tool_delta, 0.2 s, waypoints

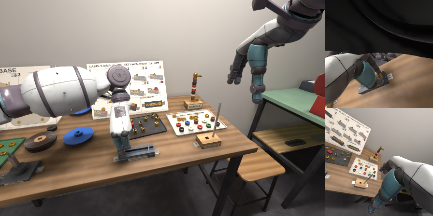R 231 140 385, 0 100 0, 3 0 100, 119, tips 21 -14 152, 30 130 154, 6 130 155. L -143 376 382, 1 100 -2, -32 2 95, 4, tips 21 -40 153, 24 -75 155, 9 -55 79. Camera 423, 0 48 88, 100 0 0

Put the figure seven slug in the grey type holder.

R500500500 L500500501500500500501t501500500i500500500m500500500
